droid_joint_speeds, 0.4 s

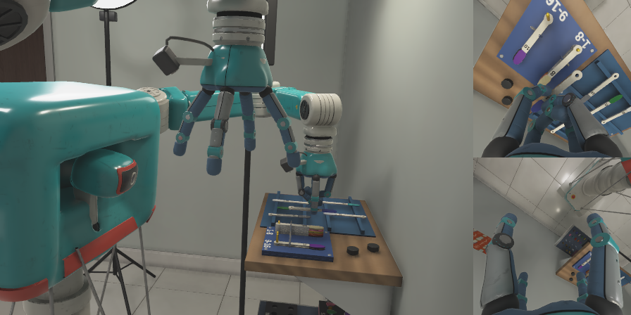R joints 117 56 -74 100 121 -98 -17, 405 -141 257, 0 0 -100, 0 100 0, 126, tips 0 -73 123, 72 0 123, 0 72 123, -72 0 123. L joints 84 64 -70 105 -85 89 -115, 470 253 68, 1 0 -100, -99 -12 -1, 0, tips 0 -11 106, 10 0 123, 0 16 79, -10 0 123. Torso joints 342. Base. Camera 546 -604 355, -28 94 -21, 96 29 3

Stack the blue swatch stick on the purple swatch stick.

[0.00, 0.00, 0.00, 0.00, 0.00, 0.00, 0.00, 0.00, 0.000, 0.000, 0.000, 0.000, 0.000, 0.000, 0.000, 0.000, 0.000, 0.000, 0.000, 0.000, 0.13, -0.42, -0.02, -0.01, -0.02, 0.05, 0.46, 1.00, 0.000, 0.000, 0.000, 0.000, 0.000, 0.000, 0.000, 0.000, 0.000, 0.000, 0.000, 0.000, 0.001, 0.000, 0.000, 0.000]
